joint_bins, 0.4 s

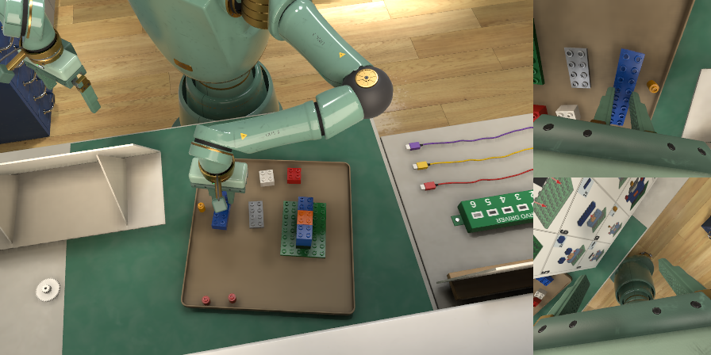R joints 133 13 -100 94 -95 103 -134, 475 -5 217, 0 0 -100, 0 -100 0, 110. L joints 112 71 -106 120 115 -95 102, 451 327 43, 1 -2 -100, 40 -92 2, 24. Torso joints 199. Base. Camera 790 671 978, -40 -27 -88, -52 86 -2

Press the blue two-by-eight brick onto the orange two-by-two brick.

128 128 128 128 128 128 128 255 147 156 136 125 157 94 114 1 128 128 128 128
